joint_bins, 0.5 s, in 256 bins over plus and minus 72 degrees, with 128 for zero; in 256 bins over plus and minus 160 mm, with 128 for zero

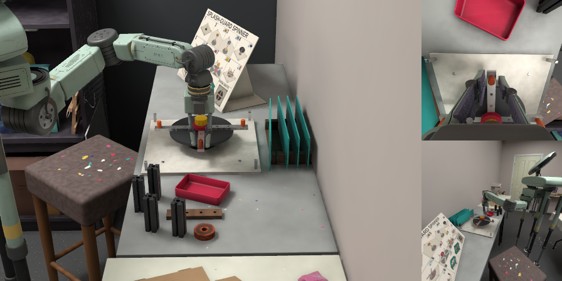R joints -38 100 81 109 -103 -95 48, 666 -139 86, 0 0 -100, -87 50 0, 27. Torso joints 619. Base. Camera -73 -1501 908, 44 77 -47, 86 -50 -2

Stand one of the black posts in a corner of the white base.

129 137 117 132 114 122 121 92 126 128 128 128
